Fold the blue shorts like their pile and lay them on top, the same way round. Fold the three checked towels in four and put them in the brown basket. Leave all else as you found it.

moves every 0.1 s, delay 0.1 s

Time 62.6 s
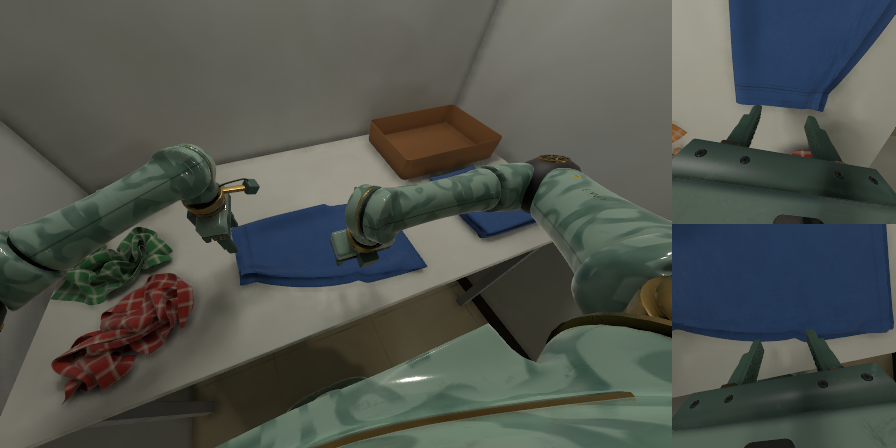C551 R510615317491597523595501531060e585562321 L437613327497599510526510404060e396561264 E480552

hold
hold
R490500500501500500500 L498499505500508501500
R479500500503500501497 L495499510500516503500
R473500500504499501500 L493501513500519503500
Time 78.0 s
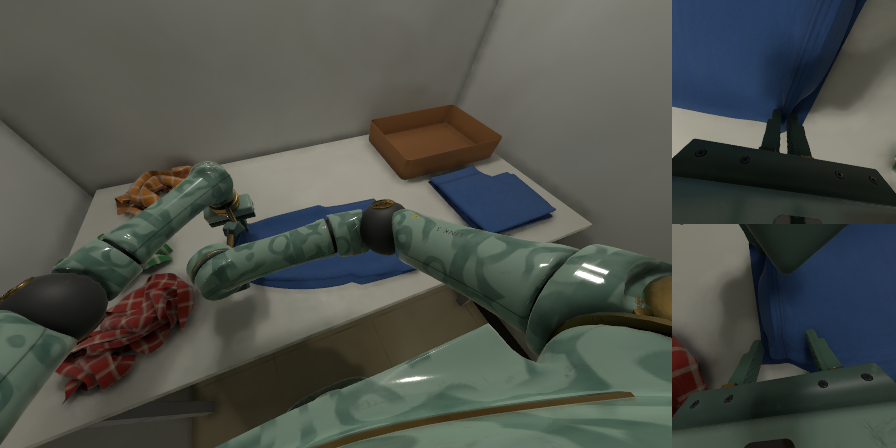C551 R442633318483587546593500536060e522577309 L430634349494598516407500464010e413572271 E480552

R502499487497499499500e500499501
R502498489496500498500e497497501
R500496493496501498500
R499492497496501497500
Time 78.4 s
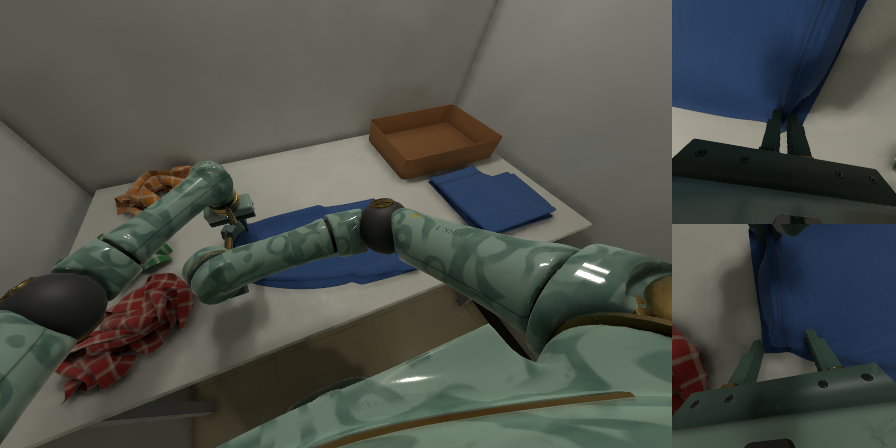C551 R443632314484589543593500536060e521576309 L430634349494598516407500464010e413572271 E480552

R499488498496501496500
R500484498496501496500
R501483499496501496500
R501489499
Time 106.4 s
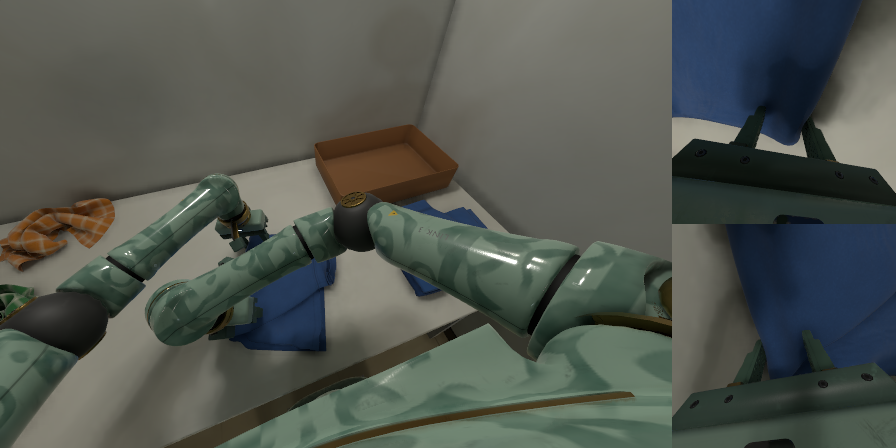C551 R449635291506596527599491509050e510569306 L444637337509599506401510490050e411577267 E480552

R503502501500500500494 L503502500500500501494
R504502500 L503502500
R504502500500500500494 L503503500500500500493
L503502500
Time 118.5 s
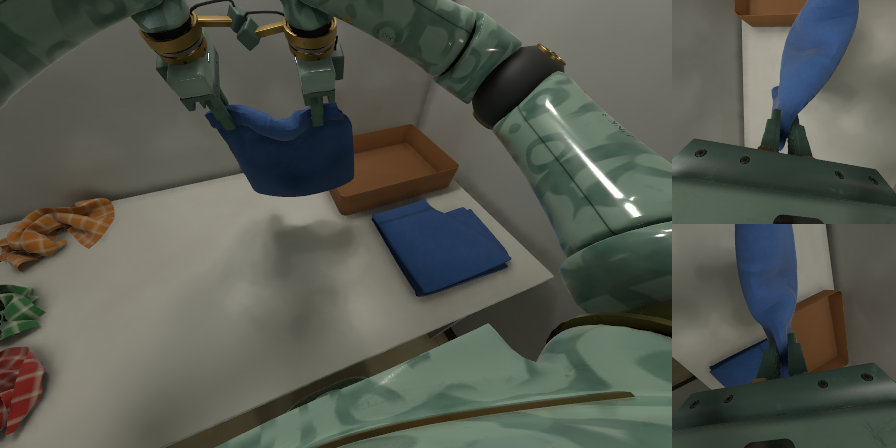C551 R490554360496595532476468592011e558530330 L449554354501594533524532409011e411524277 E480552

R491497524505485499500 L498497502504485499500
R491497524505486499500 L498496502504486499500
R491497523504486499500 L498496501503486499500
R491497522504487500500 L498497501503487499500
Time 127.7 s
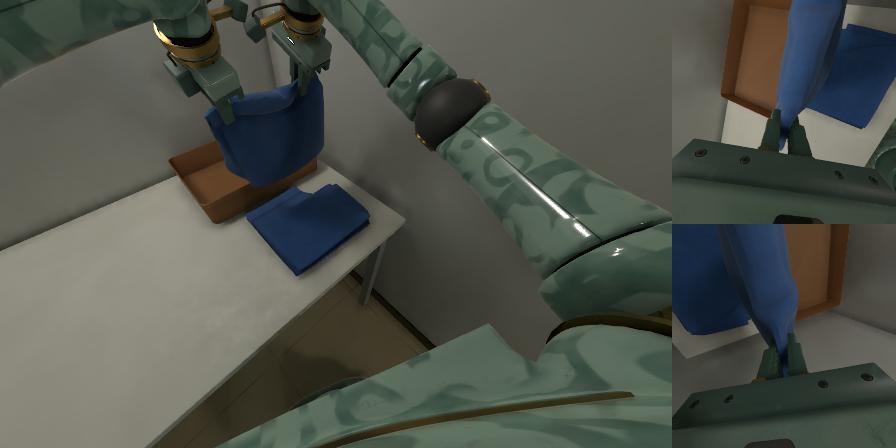C551 R479552388480590539432459561011e540538328 L446553356482589542568542440011e413518277 E480552

R496514506501500501500 L495513506501500501500
R495518507 L494518507
R496518506502501501500 L495519506501500501500
R497519505502501501500 L497519504502500501500
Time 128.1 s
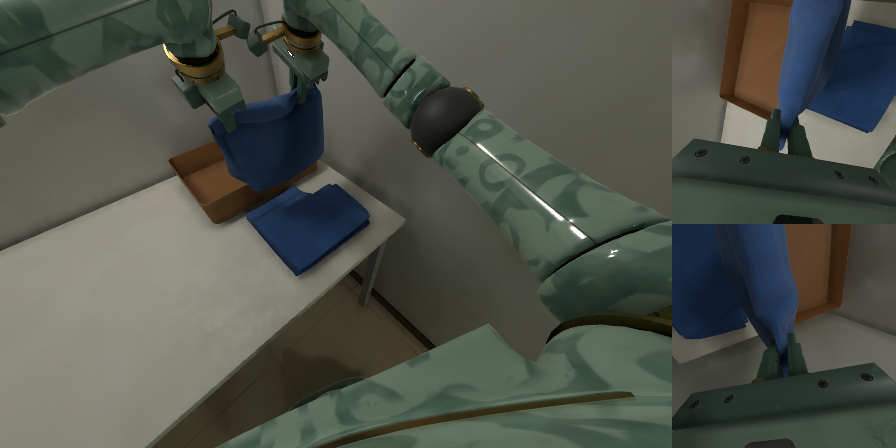C551 R477558391479590539433458561011e539540328 L444559359481589542568542440011e413521278 E480552

R499520504502500502500 L497519503
R500522503 L498521503501500501500
R500523502502500501500 L499523502501500502500
R500524501502500501500 L500524500502500502500
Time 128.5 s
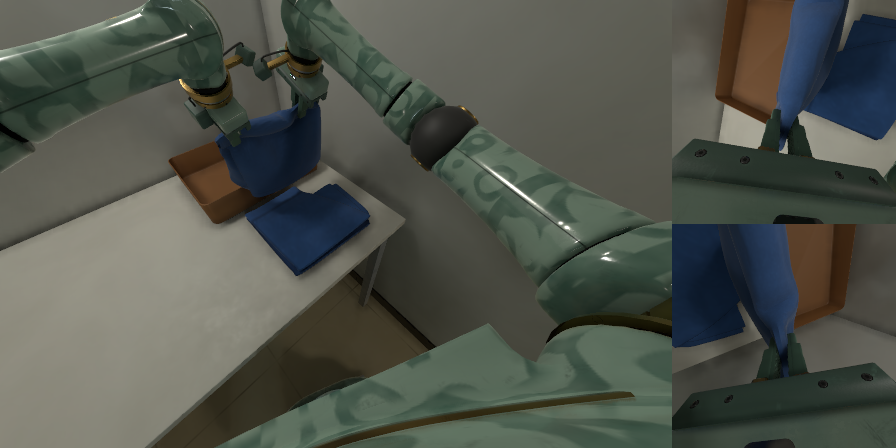C551 R477568393478588541433455560011e540546327 L443568361480588543568544441011e412527279 E480552

R501525499502500502500 L501525498502500501500
R505526494502500502500 L505526494502500501500
R509527490502500502500 L509526490502500502500
R513525486502500503500 L512525486503500503500
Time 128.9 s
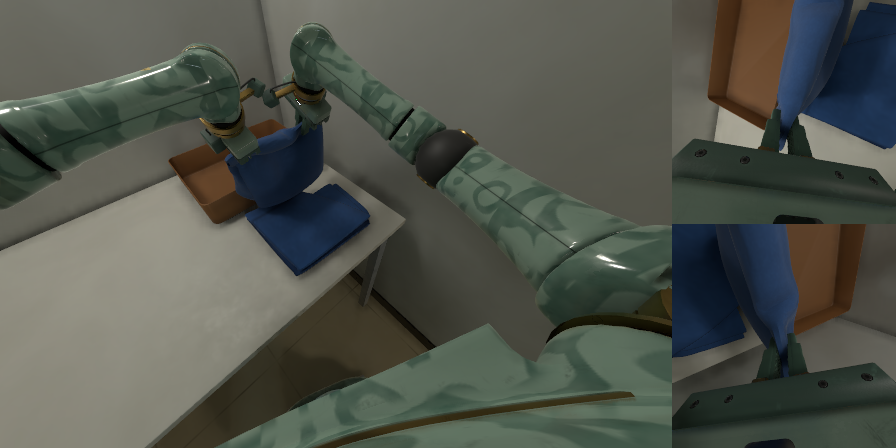C551 R478579392476587544434452558011e545555327 L444580360478586545567547443011e411533279 E480552

R515523484502500503500 L514523484503500503500
R516521482503500503500 L515520482503500502500
R517519482503500503500 L516518481503499503500
R517517482503500503500 L516517481503499503500
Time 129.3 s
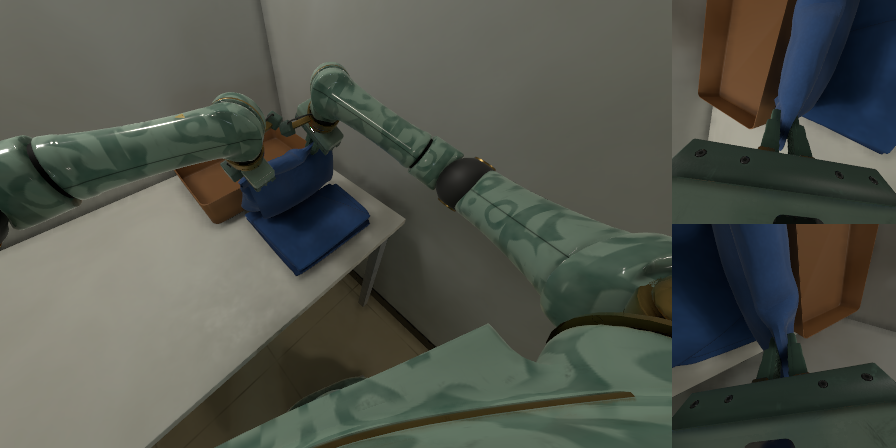C551 R484589385472584547436447556011e557566325 L450590353474583549565552445011e411537279 E480552

R516516483502500503500 L517517482502500503500
R515516484502499502500 L515516484502500502500
R514516485502499502500 L513516485502499502500
R513515486502500502500 L512515486502499502500
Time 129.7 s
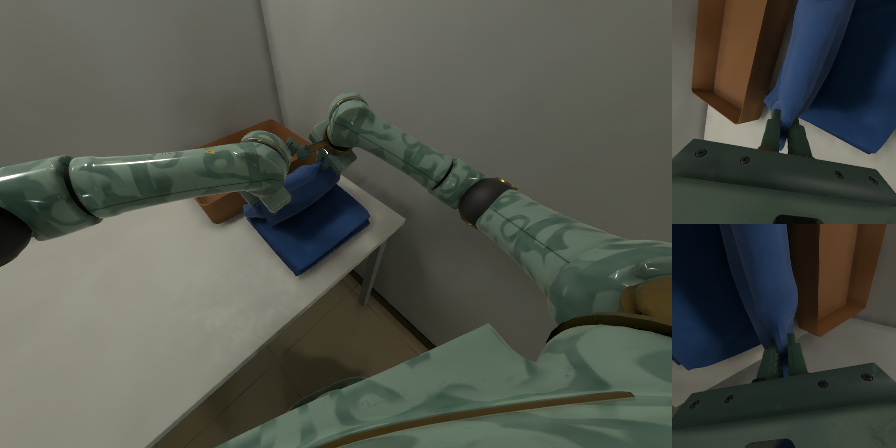C551 R491596378469581549437443553011e568573321 L457597346471581551564556448011e413540280 E480552

R511514488502500502500 L511515487502500502500
R510514489 L510514488
R509514489501500501500 L509513489502500501500
R509512490502500501500 L509512490502500502500
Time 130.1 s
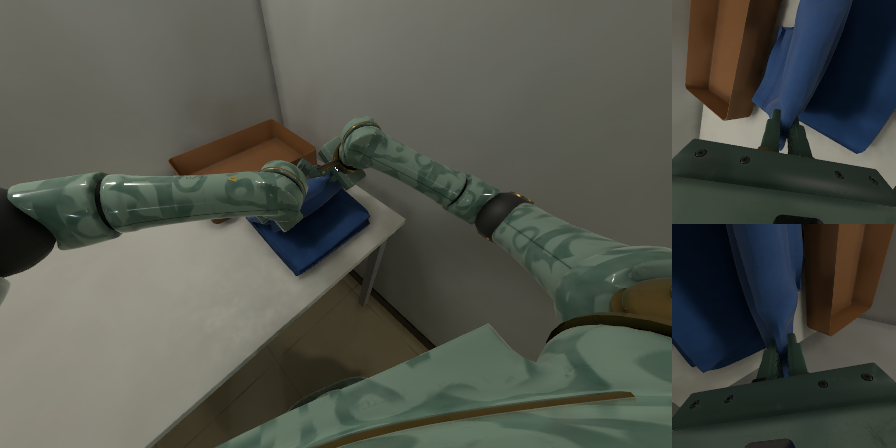C551 R495603373467579551439441552011e577578316 L462604341469579553563559449011e416544281 E480552

R508511491 L508512491
R505507495501500501500 L505507494
hold
hold
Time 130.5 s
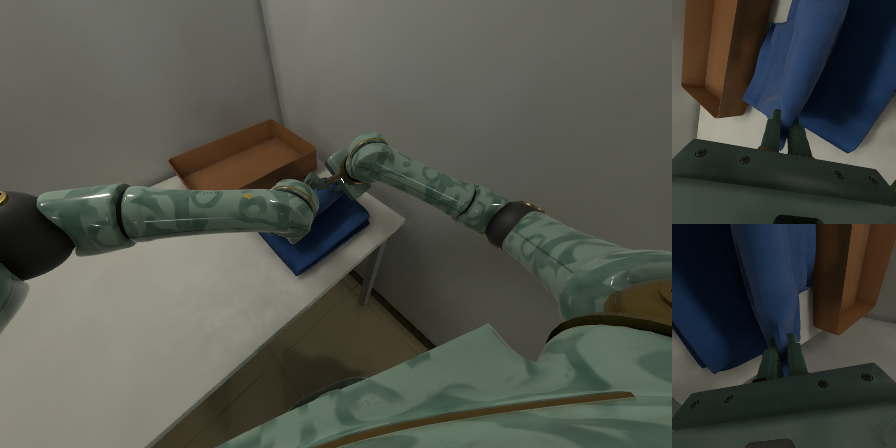C551 R498607371466578552439439551011e581580313 L464608338467578554562561450011e418546281 E480552

L500499500
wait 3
R500500500
hold
hold
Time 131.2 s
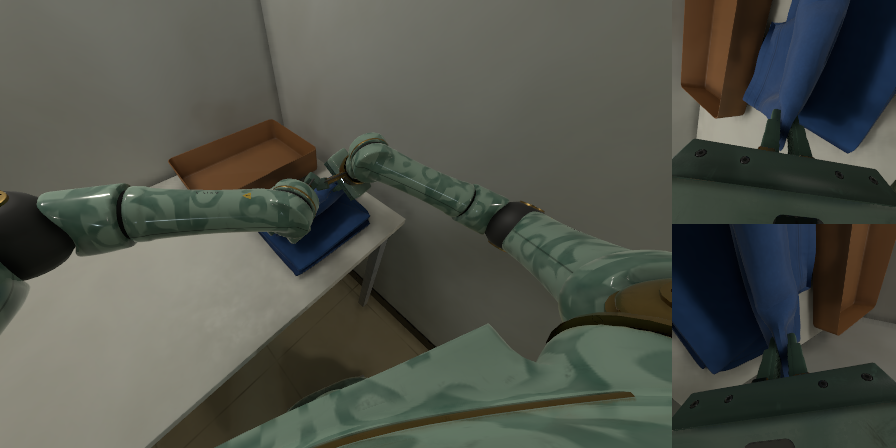C551 R498607371466578552439439551011e581580313 L464608339468578554562561450011e418546281 E480552

hold
R504503495501500501500 L503504495501500501500
R508508491502500502500 L507509491502500501500
R510512489502500502500 L510512489502500502500
R511515488502500502500 L512514488502500502500
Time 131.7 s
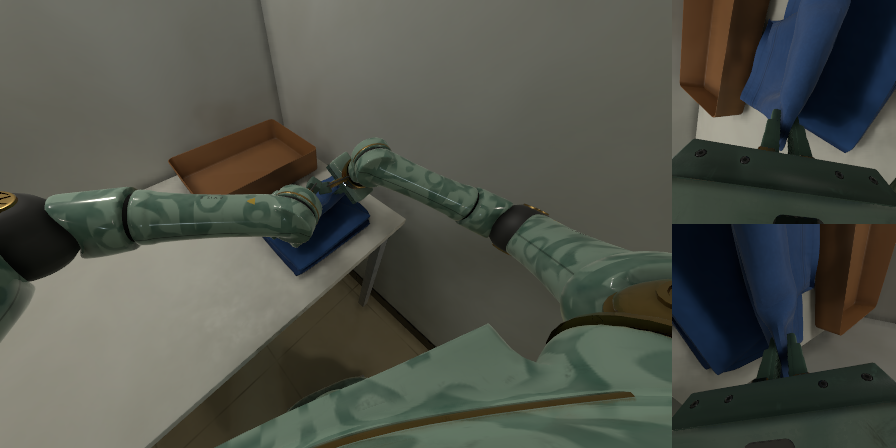C551 R500609369465577553440438550011e584581311 L466610337467577555562561451011e419548282 E480552

R512517486502500503500 L512516486503499502500
R513517485503499503500 L512517485503499503500
R513517486503499503500 L512517486503500503500
R511517488503500503500 L512517488503500502500
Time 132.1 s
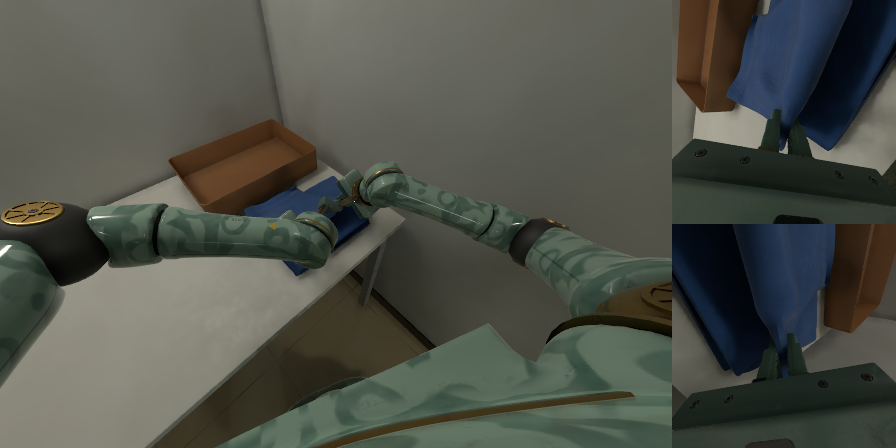C551 R505616364462574555442434548011e592584305 L471617331464574557560565454011e425552283 E480552

R509515489502500502500 L510515490502499502500e515508501
R508512491502500502500 L507512491502499502500
R504506495 L505506494
hold
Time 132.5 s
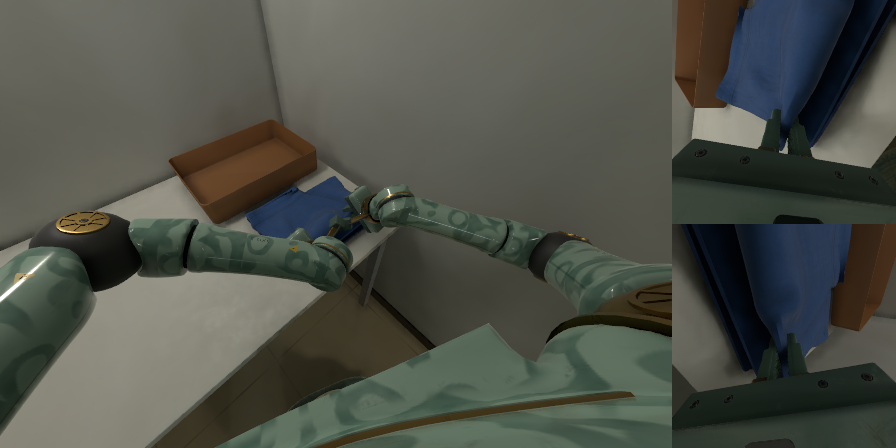C551 R509623359459571557444431545011e598586299 L475624327461571559558569456011e431556283 E480552

hold
R500499500500500500500
hold
hold
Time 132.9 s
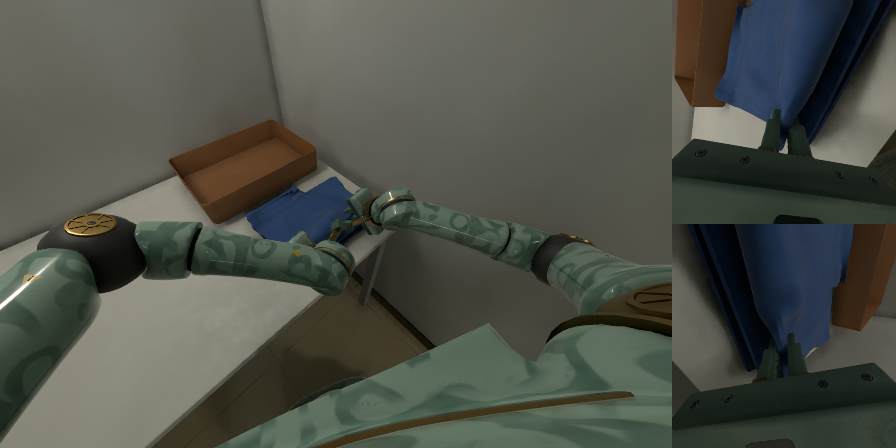C551 R509623359459571557444431545011e598586299 L476624327461571559558569457011e431557283 E480552

R500500499
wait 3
R500499500500500500523 L500499500500500500523
hold
hold
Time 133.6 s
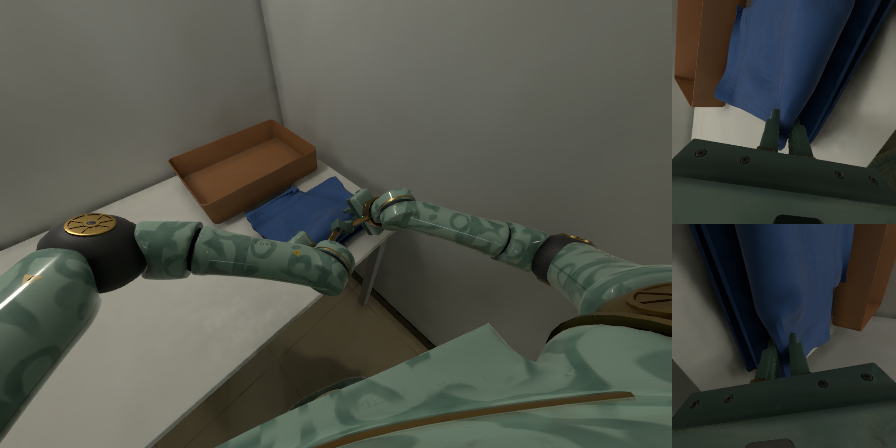C551 R509624359459571557444431545028e598586299 L476624327461571559558569457025e431557283 E480552

hold
R501499499 L501500498
R506499494 L506499494
R511498489 L512498489
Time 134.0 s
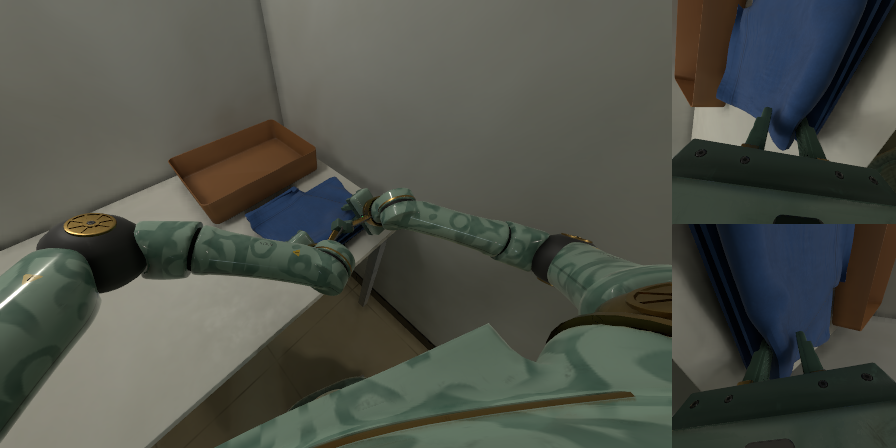C551 R509623359459571557444431545034e599585299 L476624327461571559558569457034e432557283 E480552

R514497486 L515497486
R515496485 L515497484
R514496485500500499500 L513496485
R511496487 L509495487499500500500
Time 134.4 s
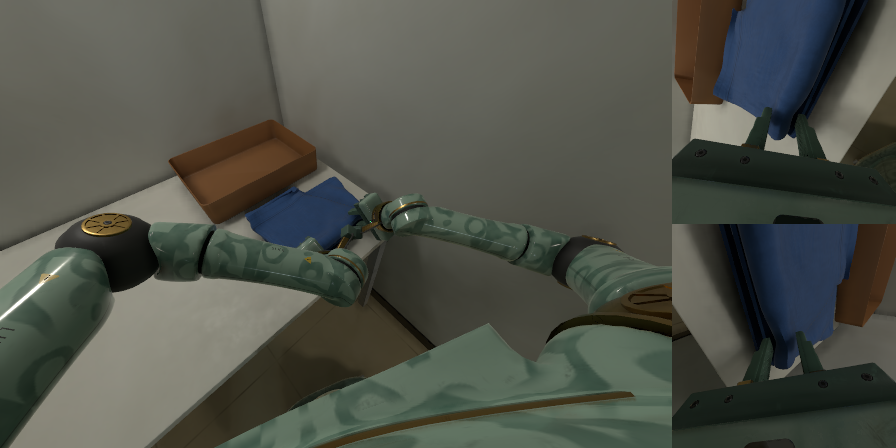C551 R515622354459571557444431545034e605583296 L481623322461571559558569457034e436557284 E480552

R506495490499500499500 L504495489499500499500
R501494493498500498500 L498494491498500498500
R499493494498500497500 L493493491497501498500
R497493494497500497500 L490492489497501498500
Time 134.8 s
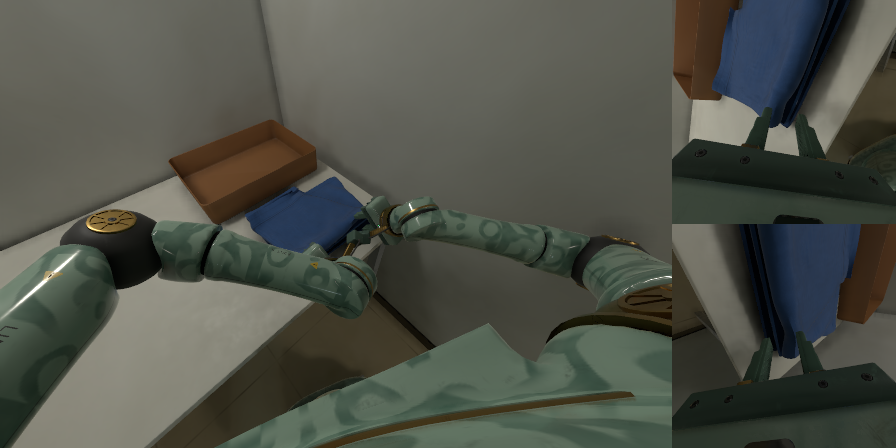C551 R518620349460572556443432546034e608580295 L483621317462572558559567455034e436556284 E480552

R497492494497501498500 L487492486498501498500
R497491493497501498500 L485491485497500498500
R496490493497500497500 L482491485497500498500
R496491494498500497500 L482491485498500498500
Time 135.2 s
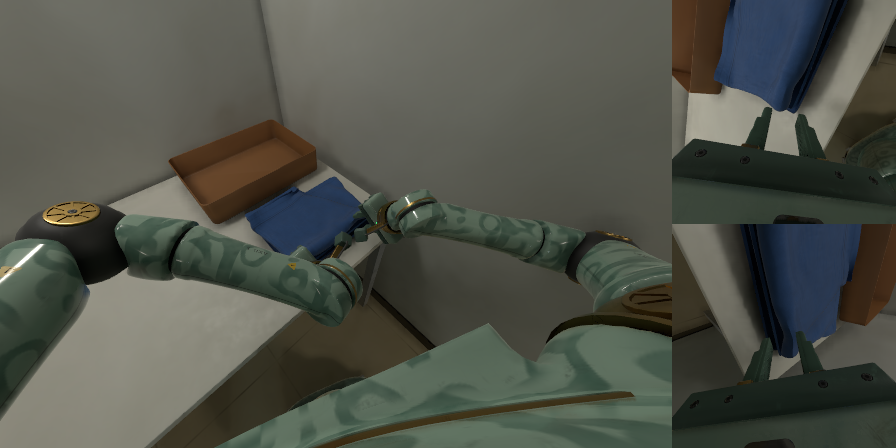C551 R517617347463576554441436549034e606580297 L478618311466576556561563452034e429552284 E480552

R497492495498501498500 L481492486498500498500
R497492495498501498500 L481492487498500498500
R497492495498500498500 L481492488498500498500
R497492496 L483493489498500499500
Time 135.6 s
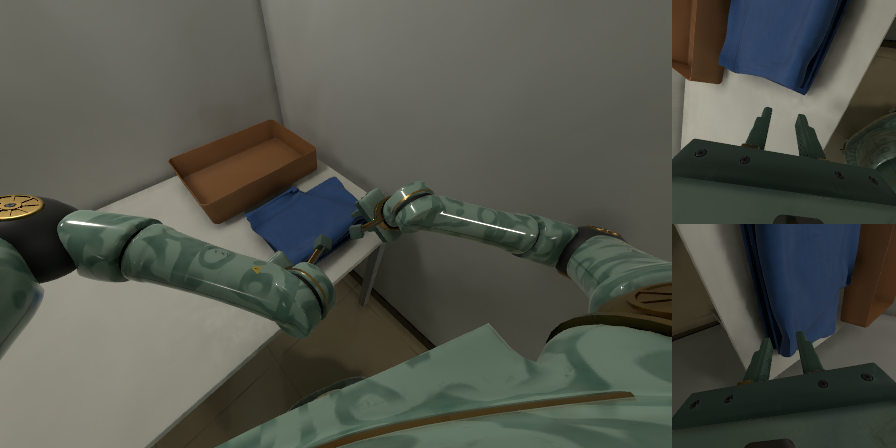C551 R515614344467579552439440552034e604580300 L471614305469578554563559450034e420548282 E480552

R498495497499500499500 L489496494
L496498498
hold
hold
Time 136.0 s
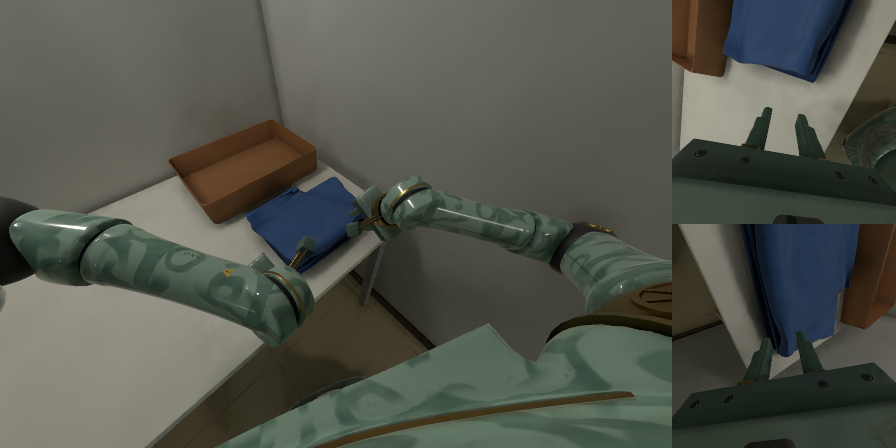C551 R515612343468580550438442553034e602580301 L466612302470580552563558449034e414546280 E480552

hold
B500504503
B500511509
B501520516
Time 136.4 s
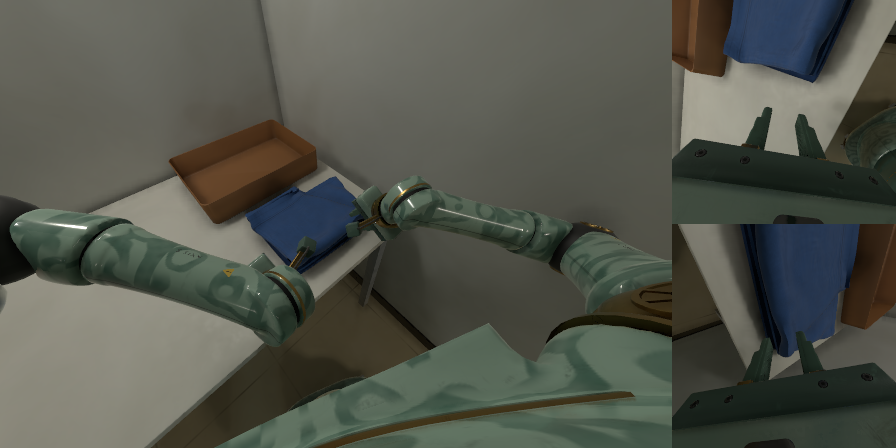C551 R514612343468580550438442553034e602580301 L466612302469580552563558449034e414546280 E480552

R498499499 B501528522
B501536528
B500543533
B500549538
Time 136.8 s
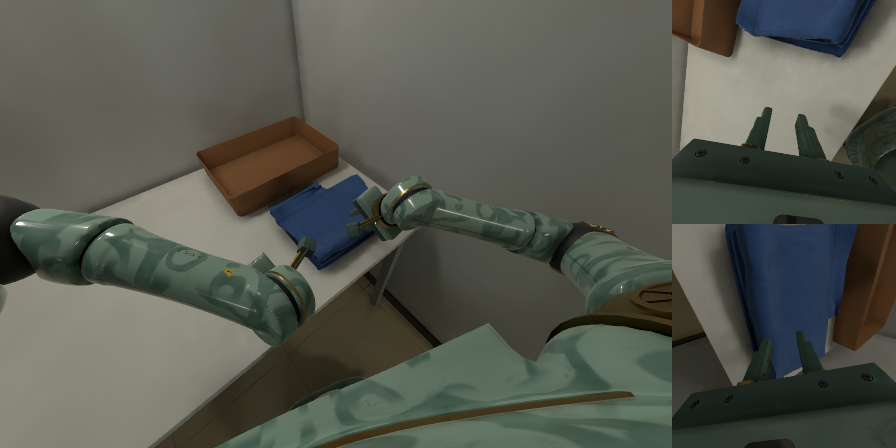C551 R514612343468580550438442553034e602580301 L466612302469580552563558449034e414546280 E480552

B500555542
B500559546
B500563549
B499565552
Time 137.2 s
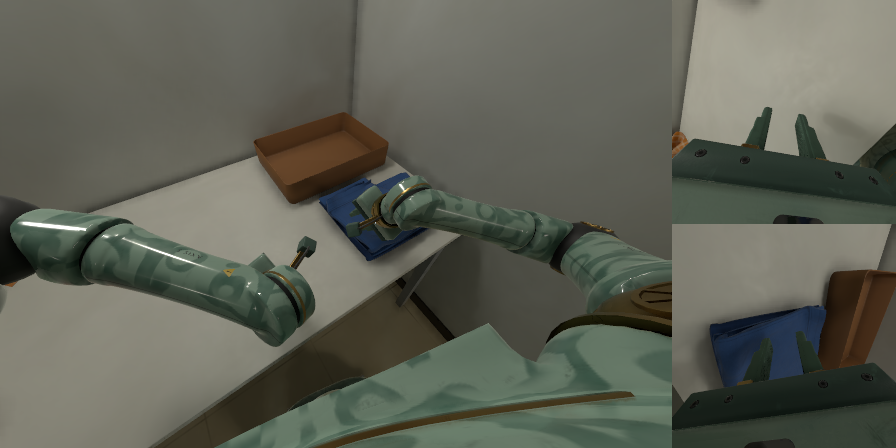C551 R515612343468580550438442553034e602580301 L466612302469580552563558449034e414546280 E480552

B499567553
B499567552
B500567552
B500564550
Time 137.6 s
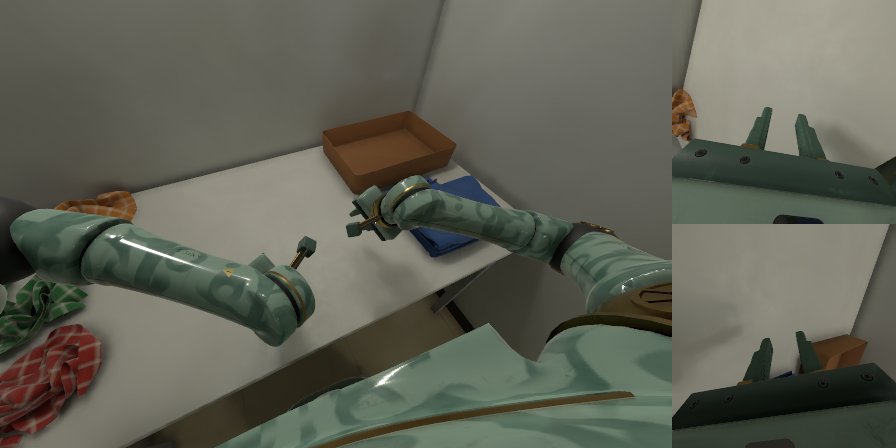C551 R515612343468580550438442553034e602580301 L466612302469580552563558449034e414546280 E480552

B500562549
B500559546
B500555543
B500549538
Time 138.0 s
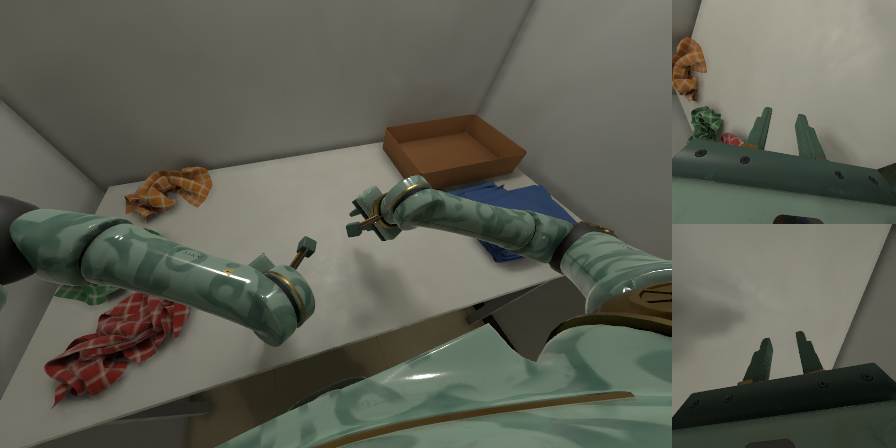C551 R515612343468580550438442553034e602580301 L466612302469580552563558449034e414546280 E480552

B500542533
B500535528
B500528522
B501520515
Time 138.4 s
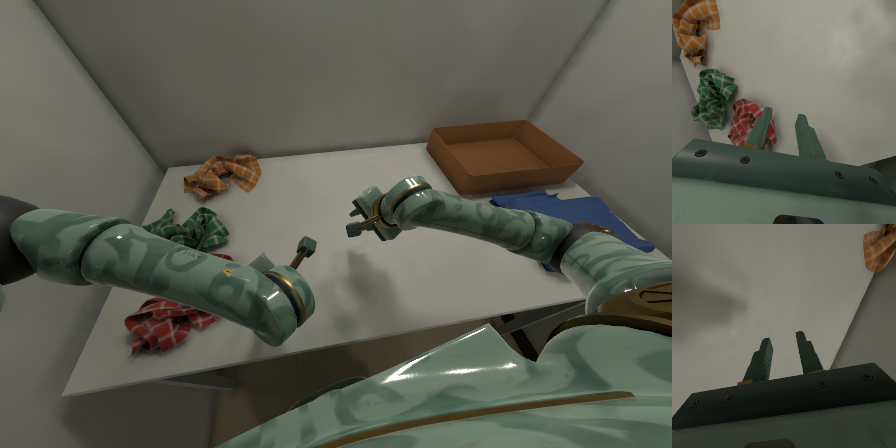C551 R515612343468580550438442553034e602580301 L466612302470580552563558449034e415546280 E480552

B501512509
hold
hold
hold
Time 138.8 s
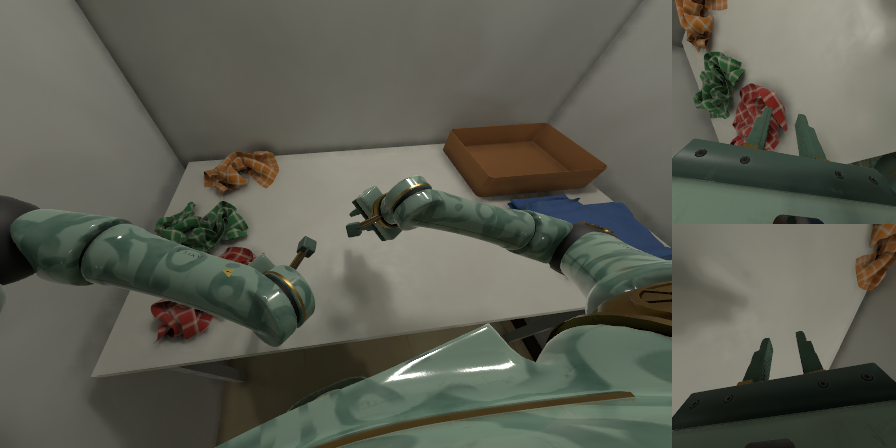C551 R515612343468580550438442553034e603580301 L466612302470580552563558449034e415546280 E480552

hold
hold
E506500
E527500
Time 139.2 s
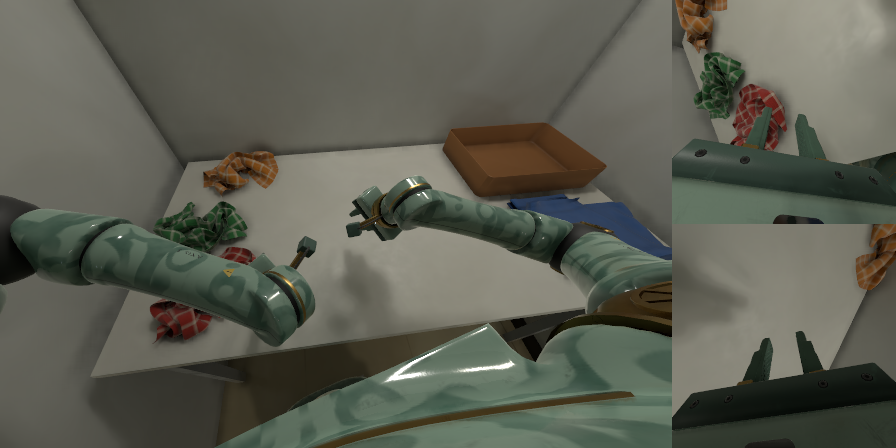C551 R515612343468580550438442553034e602580301 L466612302469580552563558449034e415546280 E480552

E558500
E586500
E598500
E587500
